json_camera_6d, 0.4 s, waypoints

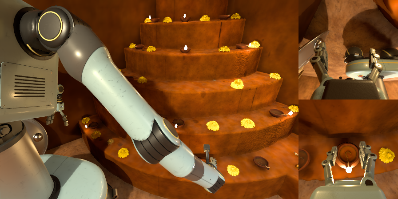R 269 308 780, 21 12 97, 98 -8 -21, 61. L -583 162 1014, -3 99 15, 97 6 -22, 104. Camera 692, -5 -88 -47
{"right": {"position": [0.269, 0.308, 0.780], "rotation": [-0.049, -0.990, 0.132, 0.976, -0.076, -0.206], "gripper": 0.061}, "left": {"position": [-0.583, 0.162, 1.014], "rotation": [0.231, -0.136, 0.963, 0.972, 0.065, -0.224], "gripper": 0.104}}

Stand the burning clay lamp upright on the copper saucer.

{"right": {"position": [0.269, 0.310, 0.781], "rotation": [-0.051, -0.991, 0.126, 0.975, -0.077, -0.207], "gripper": 0.057}, "left": {"position": [-0.583, 0.162, 1.014], "rotation": [0.231, -0.136, 0.963, 0.972, 0.065, -0.224], "gripper": 0.104}}
